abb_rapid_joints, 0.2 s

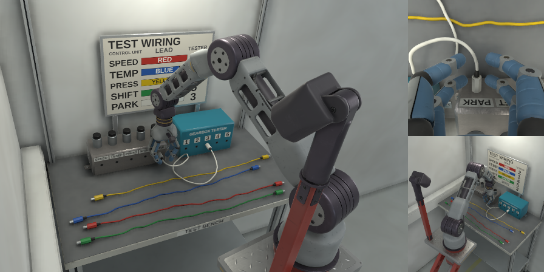R joints -10 51 87 2 46 -77, 818 109 69, -7 1 -100, 8 100 0, 27, tips 18 -21 147, 18 21 146, -18 21 147, -18 -21 147. Torso joints 535. Base. Camera -124 626 905, 67 -49 -56, -53 -84 10
MoveAbsJ [-9.6,51.1,86.6,1.6,46.1,-76.9], vmax, fine, tool0;
g_MoveTo 26.6;
Set_thumb [18.3,-21.4,146.7];
Set_index [18.4,21.3,146.4];
Set_middle [-18.4,21.2,146.7];
Set_ring [-18.4,-21.1,147.0];
Set_torso [535.0];
Set_base [0.0,0.0,0.0];

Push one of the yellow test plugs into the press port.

MoveAbsJ [-12.1,46.3,92.5,1.3,45.0,-80.2], vmax, fine, tool0;
g_MoveTo 27.9;
Set_thumb [18.3,-22.2,146.6];
Set_index [18.4,22.4,146.6];
Set_middle [-18.4,22.0,146.8];
Set_ring [-18.4,-21.9,147.1];
Set_base [0.0,-0.1,0.0];
